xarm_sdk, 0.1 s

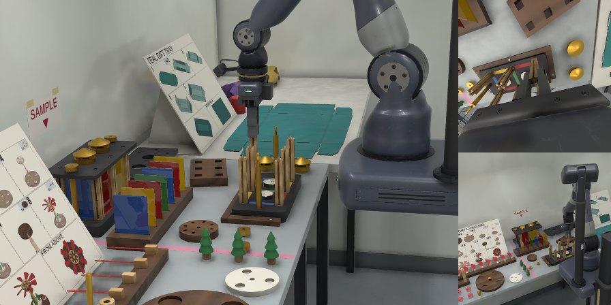R 384 -48 139, 1 0 -100, 1 -100 0, 15. Base. Camera 36 1616 620, 23 -93 -30, -97 -23 -3
arm.set_servo_cartesian([383.7, -48.1, 138.6, 180.0, -0.5, 0.9])
arm.set_gripper_position(120)
base.move(0.0, 0.0, 0.0)

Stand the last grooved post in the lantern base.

arm.set_servo_cartesian([374.0, -41.8, 135.1, 180.1, -0.5, -0.1])
arm.set_gripper_position(4)
base.move(0.0, 0.2, 0.0)
